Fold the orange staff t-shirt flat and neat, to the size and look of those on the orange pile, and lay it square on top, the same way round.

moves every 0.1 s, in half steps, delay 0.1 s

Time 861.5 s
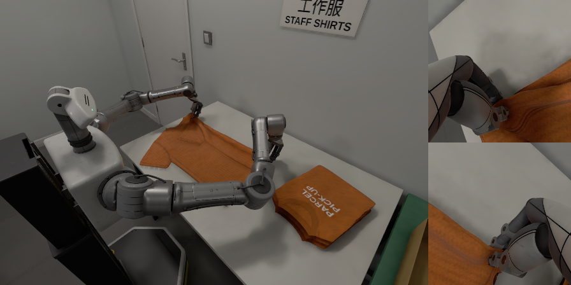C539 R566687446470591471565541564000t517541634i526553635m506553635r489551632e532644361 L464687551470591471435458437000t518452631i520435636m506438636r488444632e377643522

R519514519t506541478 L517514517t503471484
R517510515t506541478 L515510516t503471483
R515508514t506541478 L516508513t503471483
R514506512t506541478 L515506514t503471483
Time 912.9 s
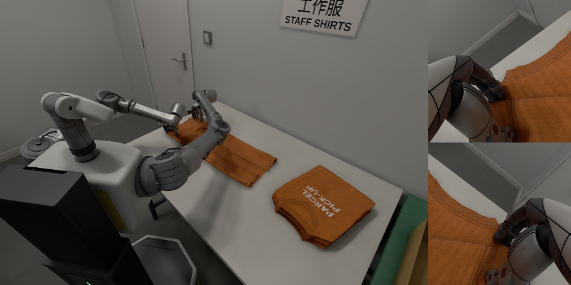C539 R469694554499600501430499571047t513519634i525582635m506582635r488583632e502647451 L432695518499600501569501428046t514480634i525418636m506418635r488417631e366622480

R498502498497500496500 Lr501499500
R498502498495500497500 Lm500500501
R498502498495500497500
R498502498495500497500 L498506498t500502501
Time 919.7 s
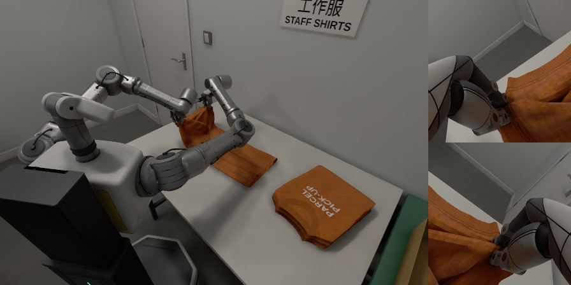C539 R487663537496600505430494571000t517542635i526553636m507554636r488552632e527638436 L449663500495600505570507429001t517460635i526444636m510442637r489449631e385588467

Rt506542477 Lt506457478
Rt506542477 Lt506457478
Rt506542477 Lt506457478
Rt506542477 Lt506457478
Rt506542477 Lt506457478
Rt506542477 Lt506457478
Rt506542477 Lt506457477
Rt506542477 Lt506457477
Rt506542477 Lt506457477
Rt506542477 Lt506457477
Rt506542477 Lt506457477
Rt506542477 Lt506457477
Rt506542477 Lt506457477
Rt506542477 Lt506457477
Rt506542477 Lt506457477
Rt506542477 Lt506457477
Rt506542477 Lt506457477
Rt506542477 Lt506457477
Rt506542477 Lt506457477
Rt506542477 Lt506457477
Rt506542477 Lt506457477
Rt506542477 Lt506457477
Rt506542477 Lt506457477
Rt506542477 Lt506457477
Rt506542477 Lt506457477
Rt506542477 Lt506457477
Rt506542477 Lt506457477
Rt506542477 Lt506457477
Rt506542477 Lt506457477
Rt506542477 Lt506457477
Rt506542477 Lt506457477
Rt506542477 Lt506457477
Rt506542477 Lt506457477
Rt506542477 Lt506457477
Rt506542477 Lt506457477
Rt506542477 Lt506457477
Rt506542477 Lt506457477
Rt506542477 Lt506457477
Rt506542477 Lt506457477
Rt506542477 Lt506457477
Rt506542477 Lt506457477 B499499500
Rt506542477 Lt506457477 B494492500
Rt506542477 Lt506457477 B486480500
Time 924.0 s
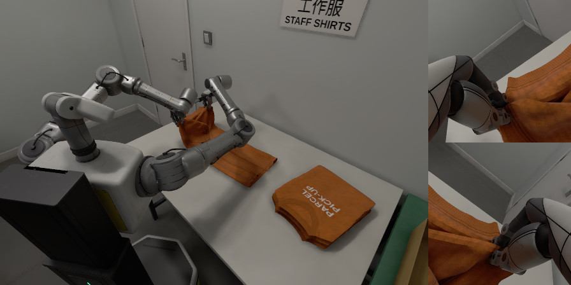C539 R487663537496600505430494571000t517542635i526553636m507554636r488552632e527638436 L449663500495600505570507429001t517460635i526444636m510441637r489449631e385588467

Rt506542477 L501496494t506457477 B478468500
R507494491502502502500t506542477 Lt506457477 B471458500
Rt506542477 Lt506457477 B466452500
Rt506542477 Lt506457477 B463449501
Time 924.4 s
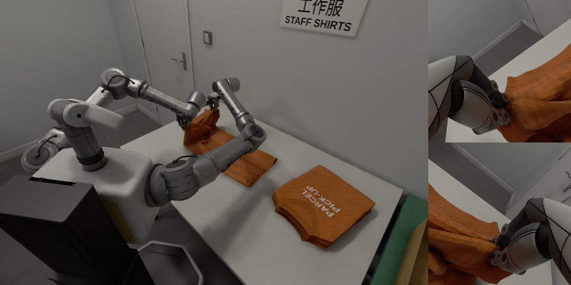C539 R499663525496600505431493572000t517542635i526553636m507554636r488552632e537638426 L461663488496600505570507429001t517460635i526444636m510441637r489449631e395588457

Rt506542477 Lt506457477 B464450500
Rt506542477 Lt506457477 B468455500
Rt506542477 Lt506457477 B474463500
Rt506542477 Lt506457477 B481473500
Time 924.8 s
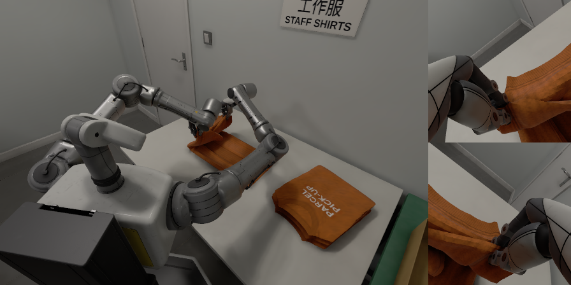C539 R517663507495600506431493572000t517542635i526553636m507554636r488552632e555639409 L479663471495600505570507429001t517460635i526444636m510441637r489449631e412588440

Rt506542477 Lt506457477 B489485500
Rt506542477 Lt506457477
Rt506542477 Lt506457477
Rt506542477 Lt506457477
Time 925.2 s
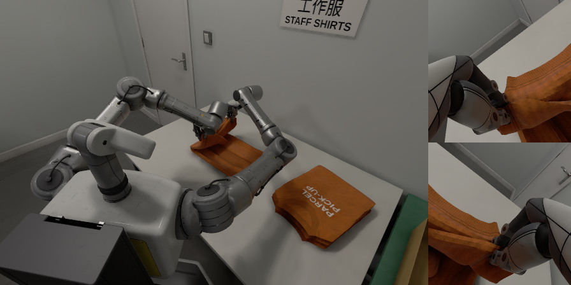C539 R521663503496600505431493572000t517542635i526553636m507554636r488552632e561639402 L483663466495600505570507429001t517460635i526444636m510441637r489449631e418588433

Rt506542477 Lt506457477
Rt506542477 Lt506457477
Rt506542477 Lt506457477
Rt506542477 Lt506457477
